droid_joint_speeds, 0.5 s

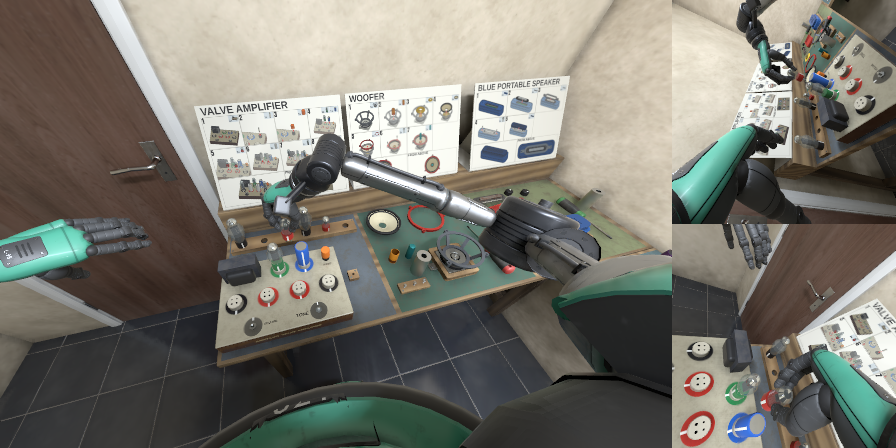R joints 57 34 -62 110 55 -69 16, 456 4 220, 1 0 -100, 66 75 1, 17, tips 15 30 124, 24 62 125, 7 63 125, -10 42 56, -22 42 51. L joints -11 47 25 115 92 -68 -76, 432 332 240, 52 -7 -85, -28 93 -25, 96, tips 15 12 123, 21 -106 124, 4 -106 125, -13 -107 122, -28 -104 102. Torso joints 366. Base. Head -14 46. Camera 89 -20 603, 66 -17 -73, -25 -97 1

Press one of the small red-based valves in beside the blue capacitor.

[-0.28, 0.22, -0.09, 0.43, -0.20, 0.11, 0.09, 0.97, 0.000, 0.000, 0.000, 0.000, 0.000, 0.000, 0.000, 0.000, 0.000, 0.000, 0.000, 0.000, 0.000, 0.000, 0.000, 0.00, 0.00, 0.00, 0.00, 0.00, 0.00, 0.00, 0.00, 0.000, 0.000, 0.000, 0.000, 0.000, 0.000, 0.000, 0.000, 0.000, 0.000, 0.000, 0.000, 0.000, 0.000, 0.000, 0.000, 0.000, 0.000, 0.000, 0.00, 0.00]
